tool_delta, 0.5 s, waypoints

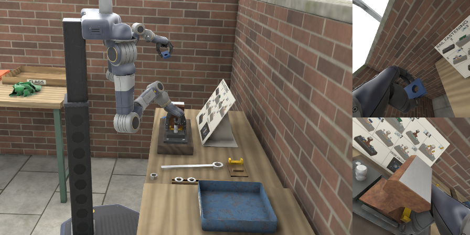R 32 723 1758, 0 100 0, 100 0 0, 53, tips 15 0 124, 15 94 126, 6 43 74, -10 41 64, -21 39 57. L -45 433 2237, 27 91 31, -92 34 -19, 38, tips 16 -19 124, 24 -72 126, 6 -72 125, -10 -43 56, -22 -42 51. Base. Camera 820, 2 36 93, 100 -5 0

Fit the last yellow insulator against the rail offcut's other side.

R496512464495505499501t500499500i500500500m500500500r500499502l500500501 L500500499500500500485t504459485i497521494m500521491r500500500l501501501
